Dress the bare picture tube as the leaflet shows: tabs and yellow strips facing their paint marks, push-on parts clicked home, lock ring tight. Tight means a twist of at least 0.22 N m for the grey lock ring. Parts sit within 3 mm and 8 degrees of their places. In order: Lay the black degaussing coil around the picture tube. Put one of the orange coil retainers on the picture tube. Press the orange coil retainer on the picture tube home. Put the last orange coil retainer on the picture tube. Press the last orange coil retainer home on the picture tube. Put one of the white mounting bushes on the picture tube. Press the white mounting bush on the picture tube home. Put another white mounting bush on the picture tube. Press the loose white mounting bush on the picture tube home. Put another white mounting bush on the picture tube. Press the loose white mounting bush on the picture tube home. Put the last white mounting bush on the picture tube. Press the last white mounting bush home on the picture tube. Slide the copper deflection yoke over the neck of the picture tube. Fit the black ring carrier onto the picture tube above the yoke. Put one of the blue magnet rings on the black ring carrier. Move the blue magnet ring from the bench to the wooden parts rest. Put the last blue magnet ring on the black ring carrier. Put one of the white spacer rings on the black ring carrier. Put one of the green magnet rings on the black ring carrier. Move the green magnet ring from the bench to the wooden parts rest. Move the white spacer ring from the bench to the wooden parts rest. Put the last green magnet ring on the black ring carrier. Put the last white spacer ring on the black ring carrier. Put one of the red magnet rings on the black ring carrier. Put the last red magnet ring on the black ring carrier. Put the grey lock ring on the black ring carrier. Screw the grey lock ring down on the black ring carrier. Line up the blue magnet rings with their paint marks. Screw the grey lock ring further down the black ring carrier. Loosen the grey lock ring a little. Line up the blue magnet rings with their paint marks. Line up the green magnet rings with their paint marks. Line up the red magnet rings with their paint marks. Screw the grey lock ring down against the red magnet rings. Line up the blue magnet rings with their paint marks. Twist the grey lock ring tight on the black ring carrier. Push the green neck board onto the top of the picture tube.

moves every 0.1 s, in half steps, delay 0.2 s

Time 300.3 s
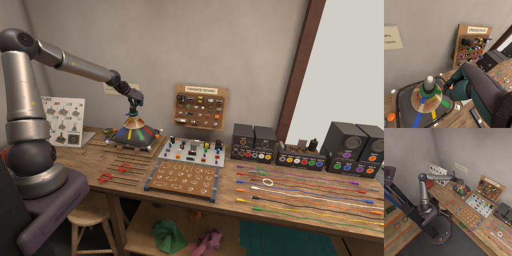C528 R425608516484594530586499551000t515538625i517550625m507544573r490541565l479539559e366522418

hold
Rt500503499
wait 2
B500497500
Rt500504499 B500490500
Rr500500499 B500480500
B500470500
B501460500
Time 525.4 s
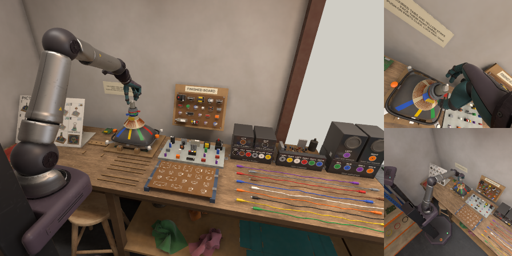C528 R417604527500600497533502594061t515502625i521594626m504562613r490540566l479539560e399521419

Ri497506498
Rm500498493
Rm500500494
hold
R501500497500502500500t500505501i500495501
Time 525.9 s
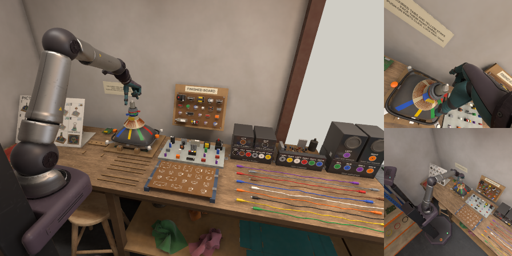C528 R417604527500600497533502594070t515488623i515603625m506543577r490540566l479539560e399521419

R505500496500510500500t500511501i500488501
R508500493501522502500t500514501i500489500
R510500487501540504500t500513500
R513500484504554505500t500512500i500492499
R512500480504568505500t500512500i500488500
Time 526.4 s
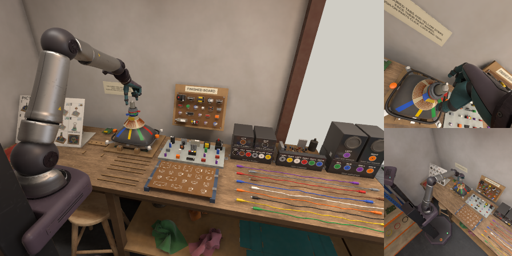C528 R418604526499600498542503591050t515502624i515590625m506544574r490540566l479539560e396520419

R511502479506578504500t500513500i500487500
R508504477506584504500t500511500i500488500
R506506476508586503500t500509500i500488500
R501506476507588502500t500508500i500493500
R494506474507588502500t500507500i500495500
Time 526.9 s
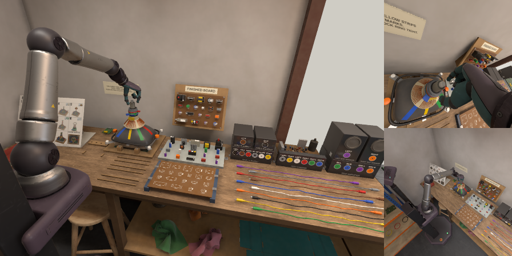C528 R420605523495600503581502558024t515519624i515573625m506544574r490540566l479539560e384521421

R489508476509588501500t500503499i500495499r500500499
R484512476508588499500t501515496i502481495m500500498r500500497l500501498
R479514480508588499500t500505499i500495499m500499500r500500499l500500499
R476514482507586497500t502517496i502486496m500500498r500500498l500500498e464546546
R471518486507586497500t500494502i499510503m500500501r500500501l500500501
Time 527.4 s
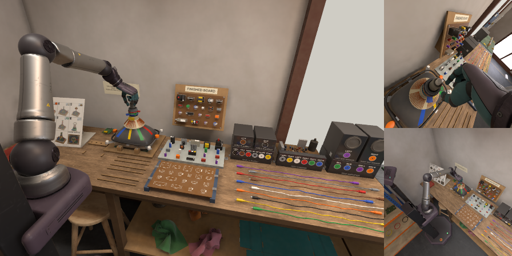C528 R418607519499599511600501502002t515533622i517557623m506544573r490540565l479539558e372527428

R470518490507586497500
R468522495507588495500i498511503r500500502
R468524501507586495500
R468526506506582493500
R471524507505574496500
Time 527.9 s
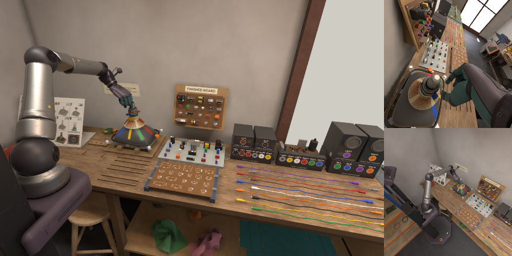C528 R412611518509599514584500445012t515527624i515566626m506544574r490540566l478539559e367539439

R475522508503560497500
R481518507503546497500
R489512504501530497500
hold
hold
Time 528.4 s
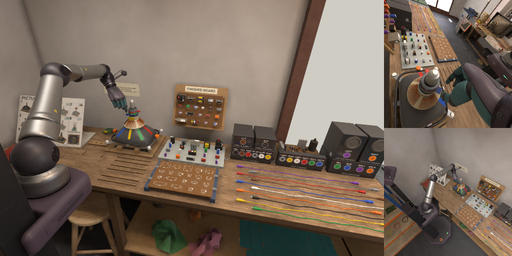C528 R407616520517598511555500417013t515527624i515566626m506544574r490540566l478539559e369554449

hold
hold
hold
R509512501500496500500t500499500i500502500
R515526505500494500500
R517532504500494500500
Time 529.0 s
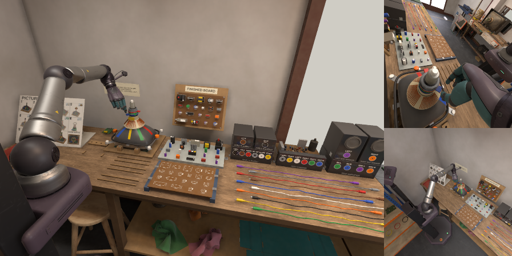C528 R407616520518598511553500415013t515527624i515566626m506544574r490540566l478539559e370555450

R512530504
R506524500501496502500
R504518499
R501512497
R501508497502500499500
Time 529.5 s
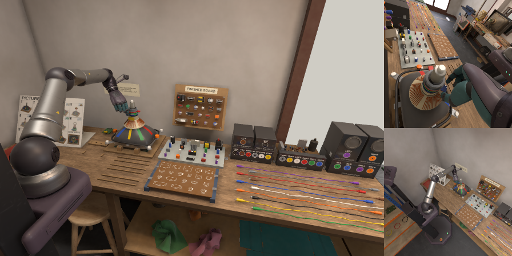C528 R409622521517598511556500417014t515526624i515568626m506544574r490540566l478539559e370557451

hold
hold
hold
Rt500505500i500494500
hold
Ri500494500
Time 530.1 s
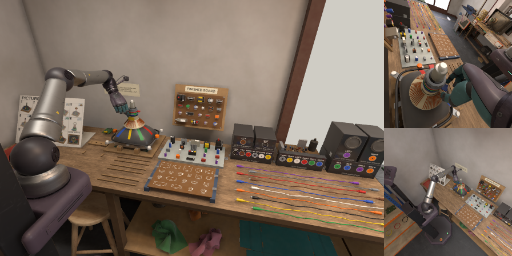C528 R409623521517598512556500417014t515526624i515568626m506544574r490540566l478539559e370557451

Rt500501500i500497499
Rt500508498i501491497m500500498r500500498l501500499
Rt501516495i503484494m500500497r500500497l501500497
Rt502517494i503484494m500500497
Rt502519493i503482493m500500497r500500497l501500497
Rt502520493i503480492m500500497r500500497l501500498
Ri503479492m500500497l501500498
Rt502520493m500500497r500500497l500500498
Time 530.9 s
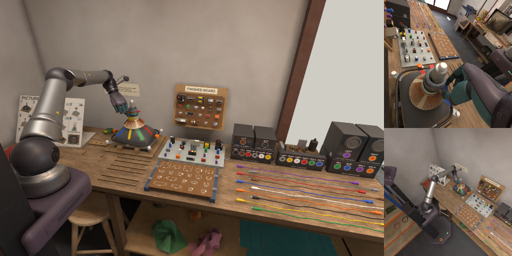C528 R409623521517598512556500417006t516532624i516561625m506544570r490540563l479539556e370557451

R501498497m500500497l500500498
Rt502521493m500500497r500501497l500500498
Rm500500497l500501498
Rm500500497r500501498
Rm500501498r500501498l500501499
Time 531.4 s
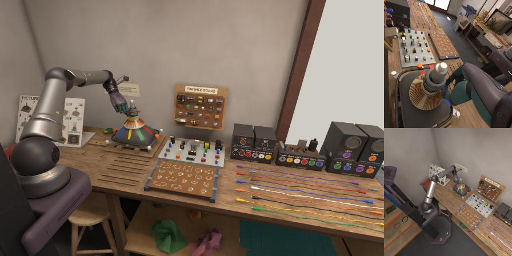C528 R409623521517598512556500417006t516532624i515561625m507544566r490540559l479540553e370557451

Rm500501498l500501499
Rr500501499l500501499
Rr499502499
hold
hold
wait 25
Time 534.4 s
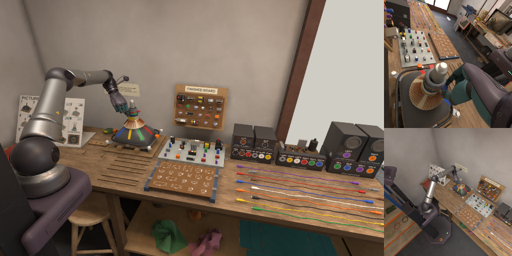C528 R409623521517598512556500417006t516532624i515561625m507545562r490543556l478542551e370557451

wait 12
Rt501520492
hold
hold
R503498497500496500500t502518494
R502498495500494500500t502517494i504481492
R504498494500490500500
R504498494500490500500
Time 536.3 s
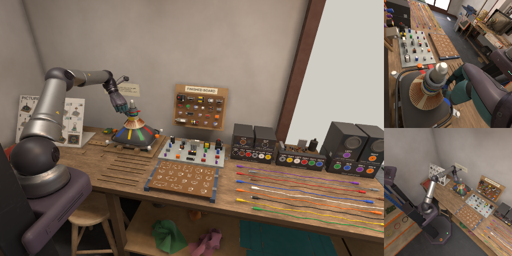C528 R409624521517598512557500418001t515535623i516559624m507545562r490543556l478542551e370556450

hold
hold
hold
hold
R505498496500496500500
Rt502519493
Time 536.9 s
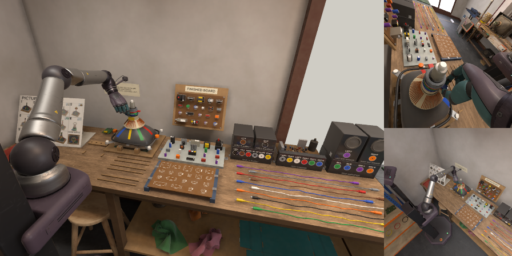C528 R409624521517598512561500420002t517535623i520558625m507545562r490543556l478542551e369555449

R505498496500496500500
hold
hold
hold
R506498498500502500500t500510497i499490497
R504500499500506500500t500501500i500499500
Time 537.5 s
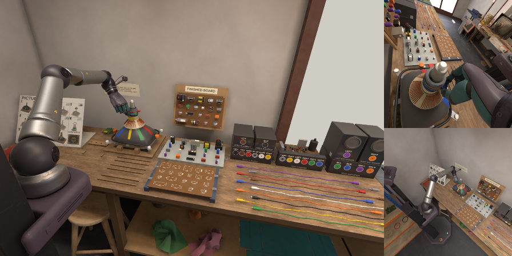C528 R409624520516598513562500422002t517534623i520558624m507545562r490543556l478542551e368554449

Rt500498500i500502500
R502498499i501502500
R501494497
R495486493
R489476489
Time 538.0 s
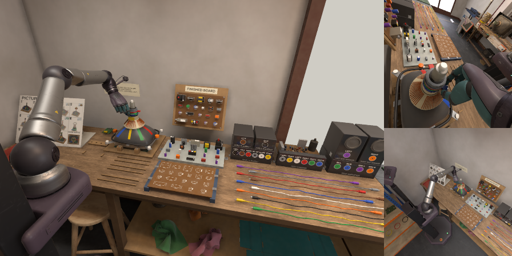C528 R409623521517598512560500420006t517532624i519560625m507545562r490543556l478542551e369555449

R485470484
R489474487t500499500m500500501r500500501l500500501
Rt499498500i498502500m500499505r500500503l500499504
R499492496500502500500t498498501i497503501m500498507r500499503l500499503
Ri497503501m500498508r500498506l501498505
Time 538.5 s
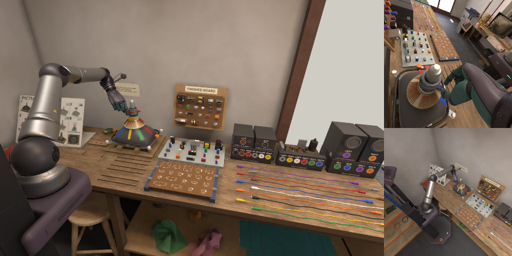C528 R407619519517598512560500420006t517531624i519560625m507545564r490543557l478541552e367552447

R501498497i498502500m500500506r500499504l501500503
Rm499501505r500501504l500500503
Ri499501500m500500502r500500502l500500501
Rt499495501i499507501m500499504
Rt499483502i501520503m499500520
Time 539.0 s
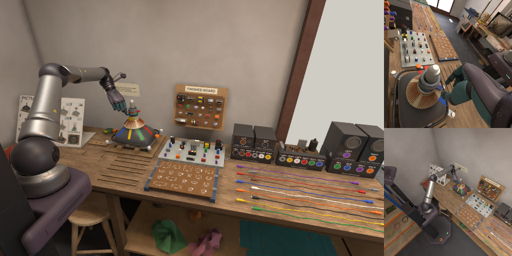C528 R407619519517598512559500420009t515530624i516564625m506544573r490542563l478540557e368552448

Rt500469501i504531501m497527544r500499501l501499501
Rt500465498i505531498m497556546l501500501
Rt501474496i506523496m501555529r500500502l501500502
Rt500486497i505512497m502540508r500500502
Rm502517500r500500501
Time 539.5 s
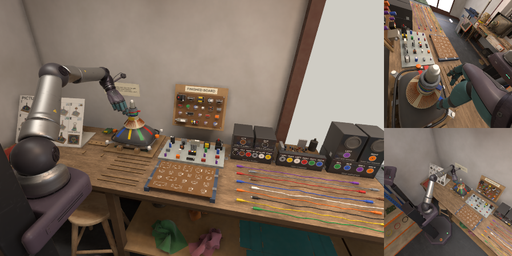C528 R407619519517598512559500420087t515493625i520601626m504589625r490540565l479539559e367552448

Rm501508500
hold
R503496497500498500500t500505501i500492501m500493500
R506490493500490500500t500516501i500485501m500488500
R511482489501478502500t500516501i500486501m500488500
R516474487499462503500t500513500i500489500m500488500
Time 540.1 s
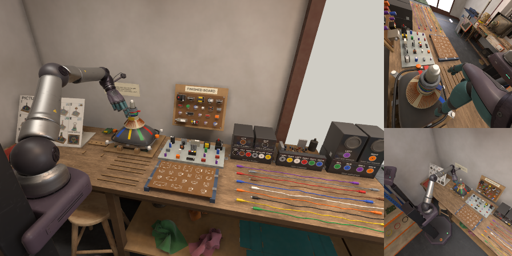C528 R407619519517598512560500420096t515491624i523601625m506602625r490540566l479539560e367552447

R523468487497448503500i500496500m500488500
R525466488497436503500t500506500i500496500m500494500
R531464490497426503500t500505500i500496500m500495500
R534462493494422502500m500497500
R535462497494420502500t500503500i500499500m500498500
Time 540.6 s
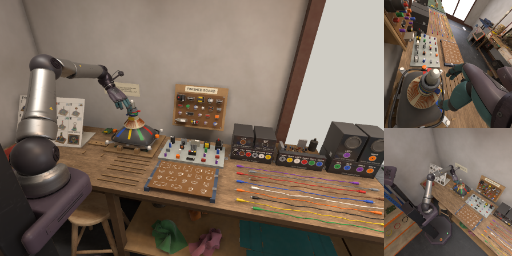C528 R410614517510598515581500441063t515508624i523587626m506586625r490540566l479539560e366539438

R537462501494418500500t500510500i500496500m500495499r500500498l500500499
R538464505496418500500t500504500i500498500m500498500r500500499l500499500
R537466507496418500500t500498500i500499500m501500500r500500501
R533468509496418500500m500502501r500500501l500500501
R530470512495420498500
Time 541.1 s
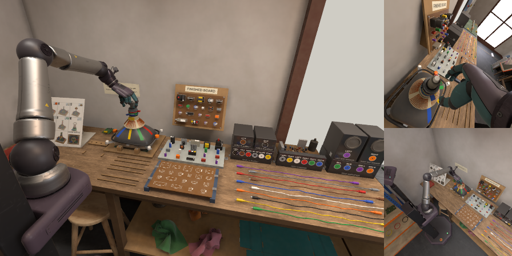C528 R417607518501599514600500493050t515516624i523582626m506581625r490540565l479539559e371526426

R525472514495418498500m500501500
R519474516495418498500
R515476518497418497500
R509480518497418497500
R505484519499418496500
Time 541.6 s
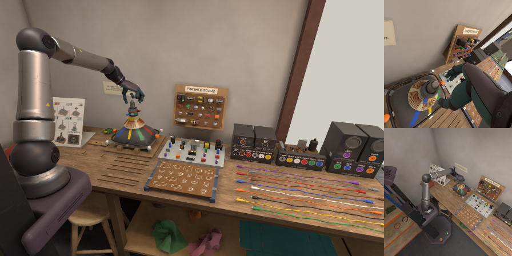C528 R421602520495600508588501548057t515511624i523583626m506583625r490540566l478539560e382519419

R501488519498418494500
R496490519498418494500
R493492516498418494500
R490494513498418494500
R487496509500418496500
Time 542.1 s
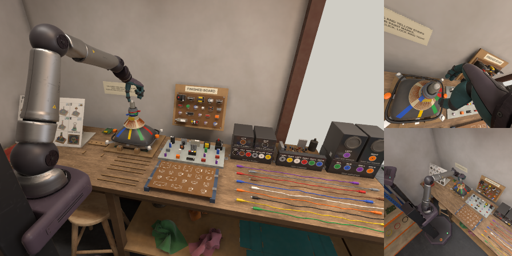C528 R422599524495600502549500587057t515511624i523583626m507583625r490540566l478539560e397518416

R486498508500420496500e594524500
R484502504502424495500
R485502501502430495500
R487502499503442497500
R489502498501454497500
